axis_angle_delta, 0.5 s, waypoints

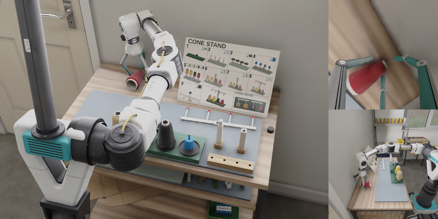R 788 6 30, 18 -2 -98, 42 -90 9, 71, tips 0 -42 199, 36 21 199, -37 21 199. Base. Camera -555 -522 1103, 70 22 -68, 26 -96 -4

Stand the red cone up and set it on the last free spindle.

position: 0.0 0.0 0.0; rotation: 0.33 0.48 -0.81 0.7; gripper: 3.6; thumb: 0.0 1.1 -0.1; index: -1.1 -0.6 -0.1; middle: 1.2 -0.7 -0.1
base: 0.0 0.0 0.0
